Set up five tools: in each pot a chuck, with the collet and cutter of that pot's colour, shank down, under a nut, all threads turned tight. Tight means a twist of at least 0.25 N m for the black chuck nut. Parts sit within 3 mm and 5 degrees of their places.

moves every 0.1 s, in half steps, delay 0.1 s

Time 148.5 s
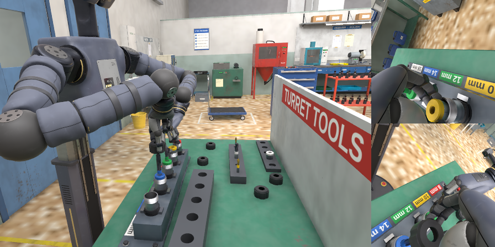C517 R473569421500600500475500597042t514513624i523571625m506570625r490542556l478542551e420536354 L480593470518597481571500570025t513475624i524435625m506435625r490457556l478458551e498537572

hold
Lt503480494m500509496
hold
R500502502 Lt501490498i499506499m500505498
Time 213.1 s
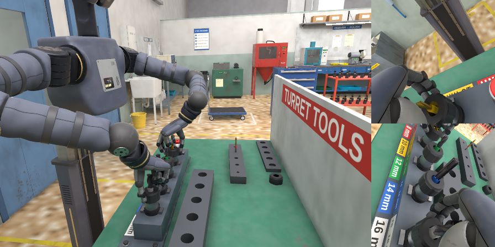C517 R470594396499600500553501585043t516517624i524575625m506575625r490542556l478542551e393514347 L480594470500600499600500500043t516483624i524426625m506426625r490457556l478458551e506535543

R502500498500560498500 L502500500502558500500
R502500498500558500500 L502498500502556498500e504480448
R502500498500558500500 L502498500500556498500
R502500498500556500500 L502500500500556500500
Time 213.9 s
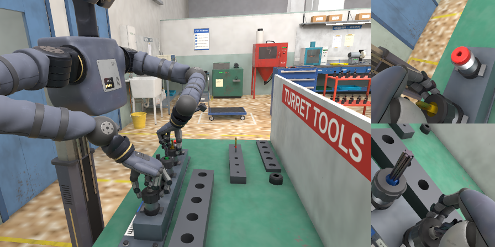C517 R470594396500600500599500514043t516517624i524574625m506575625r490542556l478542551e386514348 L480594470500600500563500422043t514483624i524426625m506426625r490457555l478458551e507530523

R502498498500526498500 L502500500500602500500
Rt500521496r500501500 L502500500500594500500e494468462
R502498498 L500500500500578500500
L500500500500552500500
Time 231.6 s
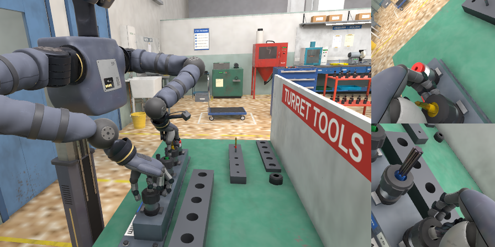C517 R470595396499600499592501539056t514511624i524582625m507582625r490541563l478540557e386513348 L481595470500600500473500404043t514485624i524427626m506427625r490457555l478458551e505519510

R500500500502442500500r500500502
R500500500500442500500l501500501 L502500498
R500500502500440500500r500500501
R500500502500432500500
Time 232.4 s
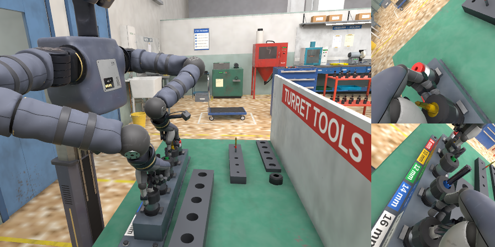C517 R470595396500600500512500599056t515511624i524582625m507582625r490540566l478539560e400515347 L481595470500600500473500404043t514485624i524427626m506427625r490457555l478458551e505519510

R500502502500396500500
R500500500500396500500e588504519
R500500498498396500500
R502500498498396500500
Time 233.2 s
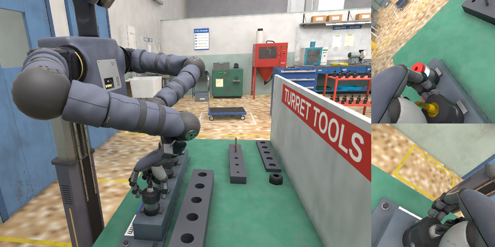C517 R470595396500600501401500514056t515511624i524582625m507582625r490540566l478539560e434517356 L481595470500600500473500404043t514485624i523427626m506427625r490457555l478458551e505519510

R502500498500420500500
R502500498500442500500
R500500500500470500500
R500500500
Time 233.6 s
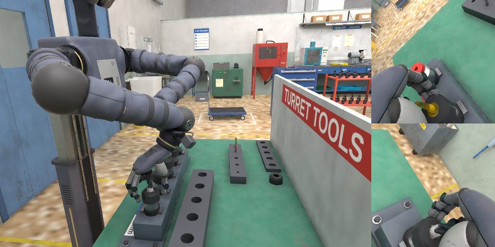C517 R470595395500600500407500462056t515511624i524582625m507582625r490540566l478539560e441516359 L481595470500600500473500404043t514485624i523427625m506427625r490457555l478458551e505519510

hold
hold
R500502500500502500500t500505500i500495500m500495500 Lt502487499i499508499m500506499
R500502500500504500500 L502500498500496500500t500498500i500501500m500501500
Rt500505500i500495500m500495500 Lt500501500i500499500m500499500
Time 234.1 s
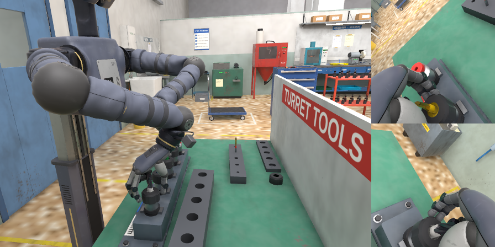C517 R470595395500600500408500462051t515513625i524579625m507580625r490540566l478539560e441516359 L481595470500600500473500404044t514485624i523427626m506427625r490457555l478458551e505519510

Rt500504500i500495500m500495500 L502500498498496500500t500502500i500498500m500498500
Rt500499500m500495500 L500500498498492500500t501503500i500497500m500497500
Rt500503500i500499500m500499500 L500500500500482500500t501506500i500492500m500493500r500501501l500501501
R502500500500506500500t501511499i500497500m500496499r500500498l501501498 L500500500500462500500t501503500m500493500r500501502l501503503
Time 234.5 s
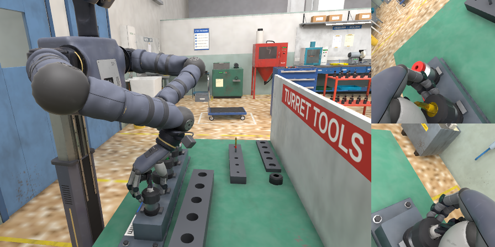C517 R469595395500600500407500463046t515515625i524575625m507576626r490540566l478539560e441516359 L481595470500600500478500402050t514488624i523423626m506423625r490457555l478458551e505519510

R502500500500516500500t501520497i499493499m500493498r500500497 L500500500500442500500t501500500r500502506l501503506
R500500500500534500500t502521496i499491499m499491497l501500497 L500502502500418500500i500499500m500499500r500501504l501501504
R500500500500554500500t503521496i499489498m499488497r500500497l501500497e486500492 L500500500500402500500r500501506l500500502e508520542
R498500502500578500500r500500497 L500500500500394500500r500501505l500500502
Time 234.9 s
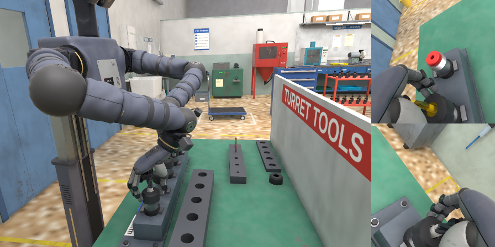C517 R470595395500600500402500480043t514518624i524575625m506576625r490540563l479539557e440516358 L481595470500600500528500404057t515489624i523417626m506417625r490459561l479460556e506524514

R500500502500596500500i499489498l500500498 L500500500500392500500
R500500502500602500500r500500497l500500498 L498500500500392502500e509520576
R500500502500604500500e442500474 L500500500500392500500r500500501l501500502
R500500502500604500500t502521495i498489498r500501497l500501498 L500500500500392500500
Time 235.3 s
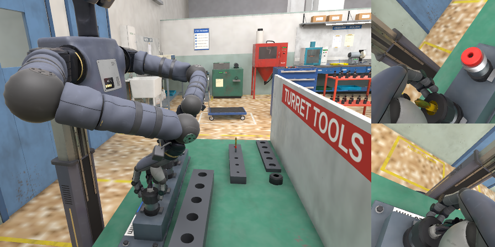C517 R470595396500600500412500548042t515518625i525575625m506575625r490540560l479539554e432517354 L481595470500600500588500453057t515489624i523417626m506418625r490460565l478461557e508528528

R500500500500604500500 L500498502498392500500e497510598
R500500500500604498500 L500498502498394500500l500500501
R500500502500602498500r499501498l500501499 L500500500498394500500e487500598
R502500502500600500500 L500500500500394500500
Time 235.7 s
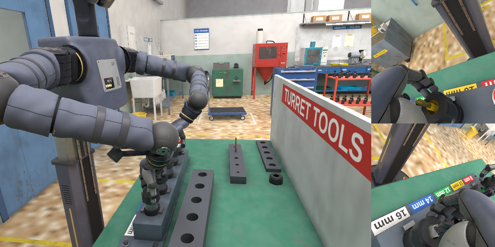C517 R470595396500600500472500596042t516518624i524575625m506575625r490541558l479540552e415517349 L481595470501600500595499531057t515489624i523417626m506418625r490460566l479461559e507530548

R502500500500598500500 L500500502500396500500
R502500500500592498500r500502499l500501499 L498500502498406500500
R502500500500586498500 L496500502498414502500e474520556
R502500500500578500500 L498500500498420502500e460560548
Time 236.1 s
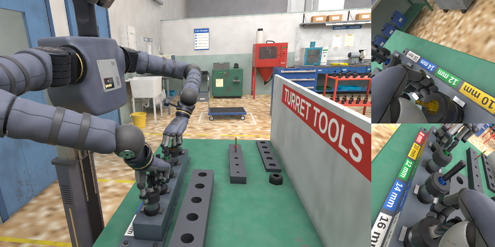C517 R470595396500600500540501591042t516517624i524575625m506575625r490543556l478542551e398515347 L481595470500600500550499587057t515489624i523417626m506418625r490460566l479461559e504529565

R502500500500568500500 L500500498500430500500e454580536
R502500500500560500500 L502500500500438500500e456574522
R502500500500556500500 L502502500500440500500e462564510
R502500500500556500500 L502502500500440498500
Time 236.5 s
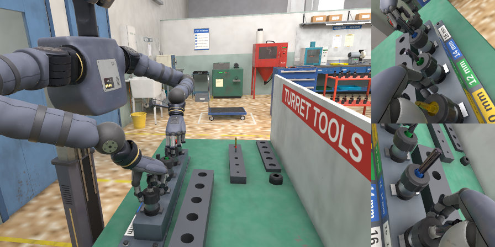C517 R470595396500600500579500562042t516517624i524574625m506575625r490543556l478542551e388513348 L481595470499600500501500600057t515489624i523417626m506418625r490460566l479461559e495542573

R502500500500556500500t500522495m501490497 L502500500500442498500
R502500498500558500500 L502498500500442500500
R502500498500558500500 L502500500500442500500
R502500498498560500500 L500502500502440500500
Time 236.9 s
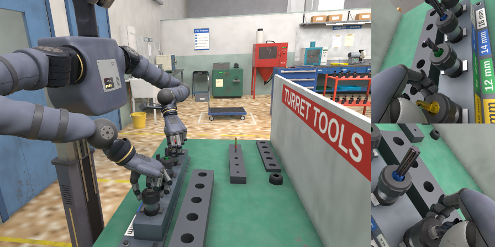C517 R470595396500600500597500525042t514517624i524574625m506575625r490543556l478542551e386514348 L481595470500600500458500591057t515489624i523417626m506418625r490460566l479461559e489553572

R504500498498560500500 L500500498502440500500
R504498498500540498500t503522496 L500500498500460500500
L502500500500484498500
hold
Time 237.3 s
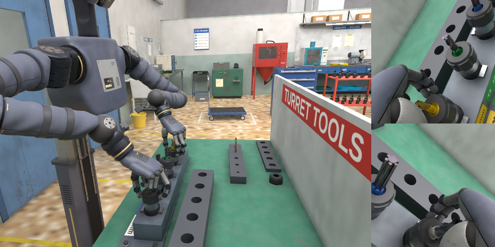C517 R470595396500600500600500491042t514517624i524574625m507574625r490543556l478542551e389516348 L481595470500600499430500571057t515489624i523417626m506418625r490460566l479461559e485562565

L500500500
Rt502518497i498492499m500493498 Lt500497500i500503500m500503500
Rt501507499i499497499m500497499 L500502498500502500500t500495500i500504500m500505500
R502500500500498500500t500499500i500501500m500501500 L500502500500504500500t500495500i500504500m500505500
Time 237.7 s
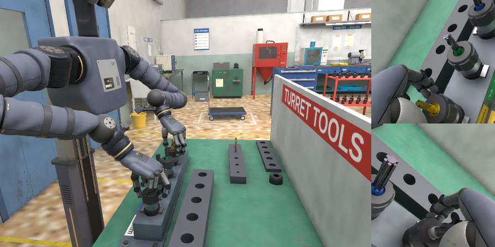C517 R470595396500600500600500491043t515516624i524574625m507574625r490543556l478542551e389516348 L481595470500600500430500571054t515488624i523419626m506419625r490460566l479461559e485563564

Rt500498500i500502500m500502500 Lt500495500i500505500m500505500
R502500500500496500500t500498500i500503500m500503500 Lt500501500i500505500m500505500
R500500500500492502500t500497500i500504500m500504500 Li500506500m500505500
R500500498500484502500t500496500i500506500m500506500r500499502l500500502 Li500501500m501502500
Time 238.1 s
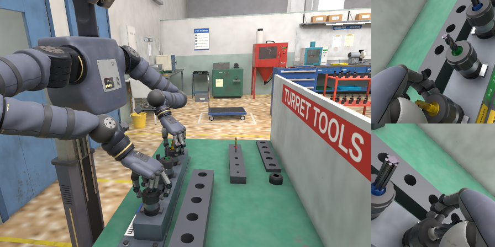C517 R470595396500600500600500494049t515513624i524576625m507577625r490543556l478542551e389516348 L481595470500600500431501572047t515486625i523424626m506425626r490460566l479461559e485563565

R500500500500466500500t500497500r500498506l501498505 L500500500500506502500t500492499i500504499m500503499
R498500500500450500500t500499500r500498504l501497505 L498500500500512502500t501483498i500507498m500506498r500500497l500500497
R498500500500444500500t500501500r500498506l501498505 L498498502500522500500t501478496i499510498m500509497l501500497
R500500500500444500500r500499505l500500503 L500498500500530500500i499510498r500500497e514472520
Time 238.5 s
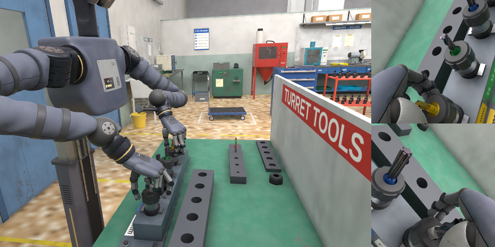C517 R470595396499600500598501521057t515510624i524582625m507582625r490541561l479540556e387514348 L481595470500600500435500576044t516485624i524426625m506427625r490460564l478461558e486562566

R500500500500444500500l500500503 L500500500500534500500t500479496i499512498m500511497r500500497l501499498
R500500500502442500500 L500498500500538500500l501499498
R498500502502442500500r500500501 L500498500500548500500r500500497l500500498
R500498502500442500500r500500501 L500498500500556500500r500500497l500500498
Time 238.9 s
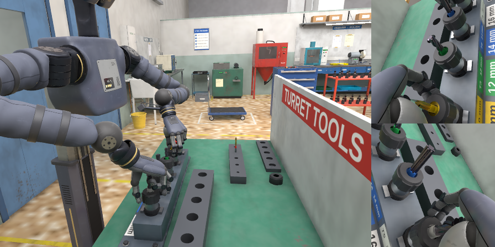C517 R470595395499600500581500559056t515511624i524582625m507582625r490540565l478539559e387514348 L481595470500600500458500591043t516484624i524426625m506427625r490460561l479460555e488556570

R500498502500438500500 L500500502500562500500
R500500502500428500500 L498500502500574500500r500499497l500499498e534438506
R498500504502416500500e560506497 L498500500500586502500e552412488
R500498502502412500500 L500500502500588502500e556404470
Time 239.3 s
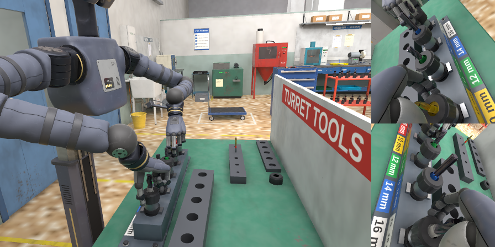C517 R470595395499600500543501590056t515511624i524582625m507582625r490540566l478539559e394515347 L481595470501600500508499600043t515484624i524426625m506427625r490459558l479460553e494545573

R500498500500416498500 L502498502500586500500r499499499l500499499
R498500500500416500500 L502500502500586500500
R498502502500408500500 L500500502500594500500
R500500502500402500500e586508517 L500500504500600500500t500480496r500499499
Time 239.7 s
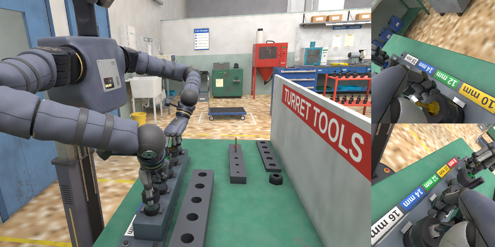C517 R470595395500600500480500598056t515511624i524582625m507582625r490540566l478539559e408517348 L480595469500600500566500575043t516484624i524426626m506427625r490458557l478458551e503532565

R502500500498400500500 L502500504502604500500
R502500500498400500500 L502500504502606500500e517498406
R500500500498400500500 L502500502502606500500
R498500500498400500500e564498525 L502500504502604498500e507490402
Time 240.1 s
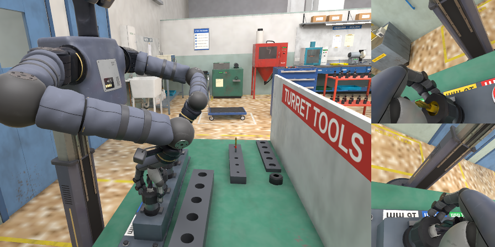C517 R470595396501600501419500559056t515511624i524582625m507582625r490540566l478539559e425519352 L480595470500600499600500508042t515483624i524426626m506427625r490458556l478458551e507532548

R500500500498400500500 L502500504502604498500
R502500500500404502500 L504500502502600498500e499482416
R500500500500420502500 L504500502502584498500
R500500500498442500500e520490510 L504500502502562498500
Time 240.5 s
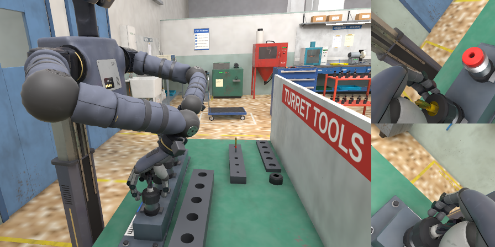C517 R470595395500600501400500491056t515511624i524582625m507582625r490540566l478539559e437518357 L480595470499600499579500439042t515483624i524426626m506427626r490458556l478458551e507530529

R500500502498470500500 L504500502502534498500
hold
R502500500500500500500 L504500502500502498500
R502500500
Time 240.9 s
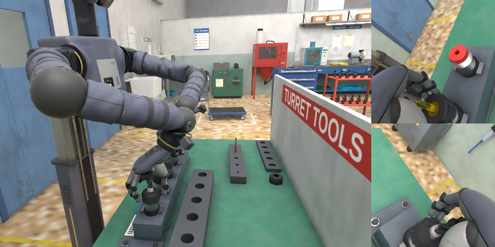C517 R470595395500600500404500471056t515511624i524582625m507582625r490540566l478539559e440517359 L480595470499600500565501424042t515483624i524426626m506427626r490458556l478458551e507529522

Lt502475494i498515496m500514495r500499500
L504500500500502498500t503470492i497518496m500517494
L504500500500506498500t503469492
L504500500500512498500
L504500500500520498500
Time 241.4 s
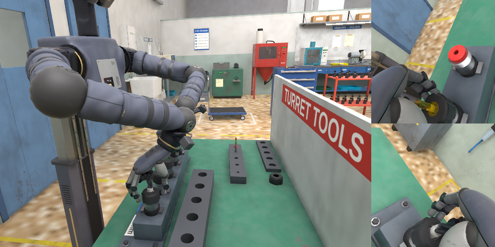C517 R470595395500600500404500471056t515511624i524582625m507582625r490540566l478539559e440517359 L480595470499600500563500423042t515483624i524426625m506427625r490457556l478458551e507528522

L504500500500534498500
L504500500500544498500
L504500500500548498500
L504500500500550498500e498478472
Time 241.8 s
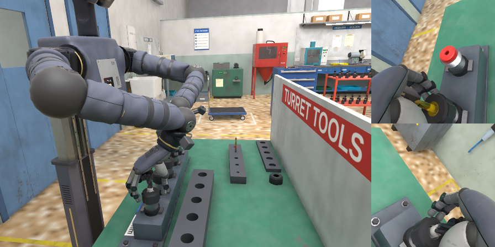C517 R470595395500600500404500472056t515511624i524582625m507582625r490540566l478539559e440517359 L480595470499600500545500410042t515483624i523426626m506427625r490457556l478458551e506528519

L504500500500550498500e500458468
L504500500500550498500
L504500500500550498500e496474474
L506500500500544498500t498469492m501515495
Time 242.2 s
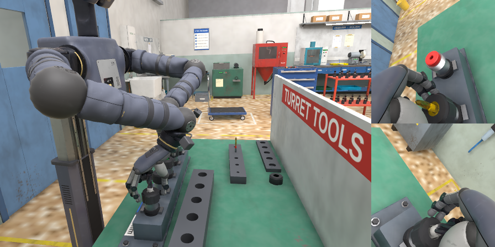C517 R470595395500600500404500472056t515511624i524582625m507582625r490540566l478539559e440517359 L480595470499600500510500401042t518483624i523426626m505428625r490457556l478458551e506522513

L506500500500526498500
Lt494468492m501514495
hold
Lt493468491
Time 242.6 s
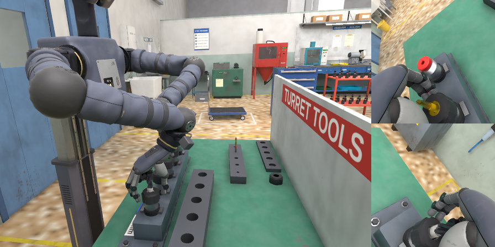C517 R470595395500600500404500472056t515511624i524582625m507582625r490540566l478539559e440517359 L480595470499600500491500400042t521483625i522426626m505428625r490457556l478458551e506519511

L502500500500500500500
Lt492469491
hold
Lt491469491
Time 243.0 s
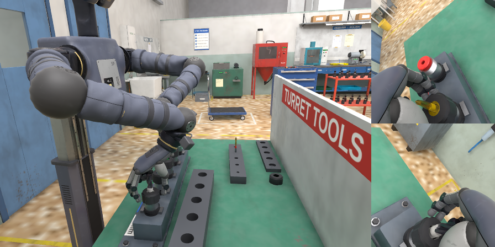C517 R470595395500600500404500472056t515511624i524582625m507582625r490540566l478539559e440517359 L480595470498600500492500400042t520483625i523426626m505428625r490457556l478458551e506519511

L500500500500500500500
hold
Lt490469491i499518496
hold
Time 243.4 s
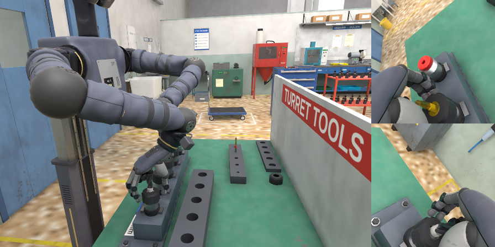C517 R470595395500600500404500472056t515511624i524582625m507582625r490540566l478539559e440517359 L480595470498600500494500400042t519484624i523426626m505428625r490457556l478458551e506520511

Rt500503500i500497500m500497500 Lt492473493i500515497m501512496
Rt500505500i500495500m500495500 L502500500500506498500t497488498i500506499m501505498
R500500500500502500500t500505500i500495500 L504500498500510496500t501500500i499500500m500499500
Rt500504500i500495500m500495500 L506500498500510496500t501502500i499498500m500498500
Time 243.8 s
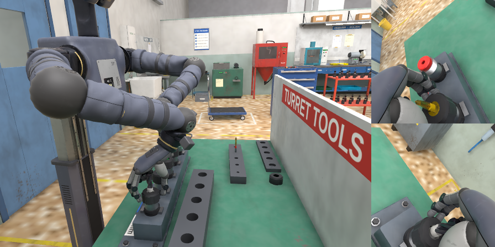C517 R470595395500600500404500472049t515514624i524578625m507579625r490540566l478539559e440517359 L480595470499600500492500400043t518484624i523426626m505427625r490457556l478458551e506520511

R500500500500502500500t500504500i500495500m500495500 Lt500503500i499497500m500498500
Rt500499500i500498500m500499500 L502500500t500504500i500496500m500498500
Rt501506499i499498500m500498499r500500499 Lt499508500i500491500m500489500r500502503l500501501
R500500500500506500500t501514498i499494499m499494498r500500497l501500498 L500498500t498508500i501490500m501486500r500501503l501503503
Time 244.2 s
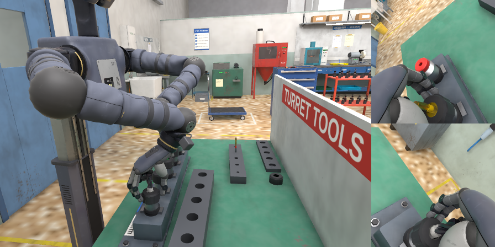C517 R470595395500600500404500473046t515515625i524575625m507577626r490540566l478539559e440517359 L481595470500600500489500401051t518488625i522422626m505423625r490457556l478458551e505519510

R500500500500512500500t502521496i499491498m499490497 L500494500t498505500m501490500r500502507l501502505
R500500500500530500500r500500497l501501497 L500482500t498502500l500501503
R500500502500552500500t502521496i499489498m500489498r500500497 L500470502r500500504l500500502
R500500502500576500500t502520496l500500498 L498464500t499500500r500500502l500500502
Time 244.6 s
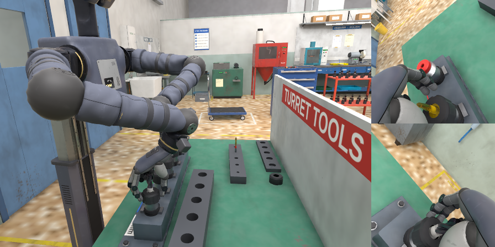C517 R470595395500600500401500489042t514518624i524575625m506576625r490540563l479540556e439518358 L481592470500600500489500401068t516495625i523413626m506412625r490459563l478461556e506518511

R500500502500596500500r500500497l500500498e456502478 L498462500r500500502e502464498
R500500502500604498500l500500498 L500474500e500458492
R500500502500606498500 L500492500500498500500l501500502e500474496
R500500502502608500500i498489498r500501497l500501498 Lr500501501e500488498
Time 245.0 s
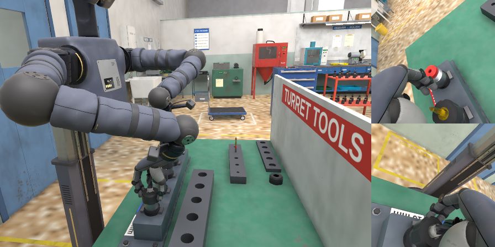C517 R470595396500600499417500556042t515518624i525575625m506575625r490540560l479540554e430519354 L481586470500600500489500401068t515495625i523413626m506412625r490459565l478461558e506511510

R502500500502608500500 L500500502500498500500
R502500502500606498500 Ll500500501
R502500502498606498500r500501499l500501498e408482483
R502500500500608500500
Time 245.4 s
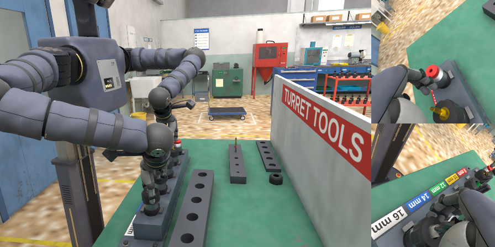C517 R470595396500600500483500598042t515518624i525575625m506575625r490541557l478541552e412518349 L481586470500600500490500401068t515495625i523413626m506412625r490460566l479461559e506510510

R504502500500606500500
R502500500500592498500r499501499
R502500500500574498500
R504500500502546498500
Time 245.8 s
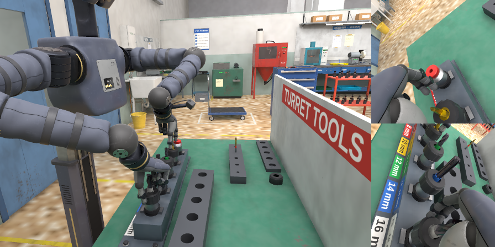C517 R470595396500600500552500585042t514518624i525575625m506575625r490542556l478542551e394515347 L481586470500600500490500401068t515495625i523413626m506412625r490460566l479461560e506510510

hold
R504500500500504500500
hold
hold
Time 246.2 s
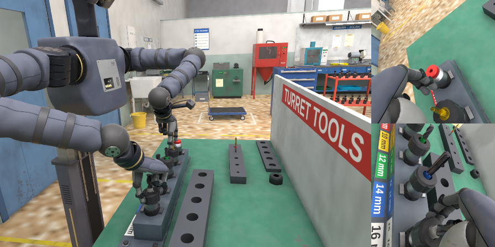C517 R470595396500600500563500577042t513517624i525574625m506575625r490542556l478542551e390514347 L481586470500600500490500401068t515495625i523413626m506412625r490460566l479461560e506510510

hold
Rt504521496r500501500 Lt500501500i500498500m500503499
Lt499506500i497492500m499521492
Lt499512500i494486500m499537475
Lt500515499i494485498m500538459
Lt501512498i495491497m501523459
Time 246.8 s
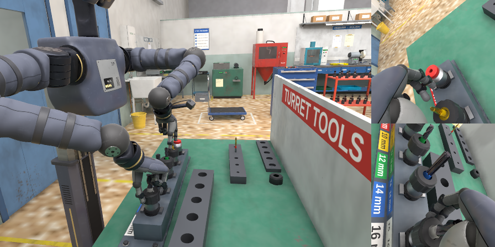C517 R470595396500600500563500577042t514517624i525574625m506575625r490543556l478542551e390514347 L481586470500600500490500401067t515501625i520404626m505434616r490460566l479461560e506510510

Lm501508475
Rt505521496i497490498
Lt500501500m500500497
hold
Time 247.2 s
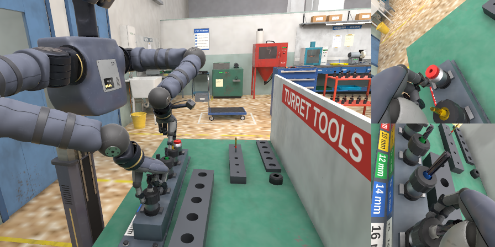C517 R470595396500600500563500577042t514517624i525574625m506575625r490543556l478542551e390514347 L481586470500600500490500401070t516512623i516399625m506456576r490460566l479461560e506510510

hold
hold
R504500500500504500500t505530492i498485497m500487495
R504500498500510500500t505532491i498484496m500485495
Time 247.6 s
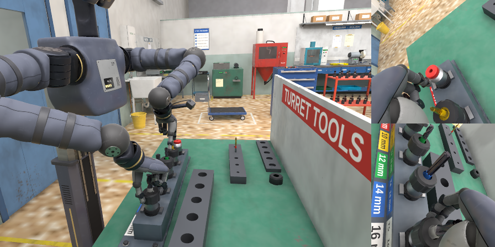C517 R470595396500600500564500577042t515517624i524574625m506575625r490543556l478542551e390514347 L481586470500600500490500401070t515512623i516399625m506456575r490460566l479461560e506510510

R504500498498518500500
R504500498498532500500t505532491
R502502498500546500500
R502502498500552500500
